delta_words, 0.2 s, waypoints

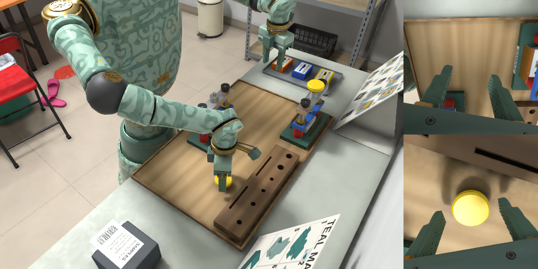R 37 776 595, 0 100 0, -13 0 -99, 74. L 219 632 965, 0 100 0, 62 0 -78, 50. Base. Camera 822, -3 71 70, 100 4 0

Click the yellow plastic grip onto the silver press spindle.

R right 1 down 14 tipaway 0 L right 0 B500500500
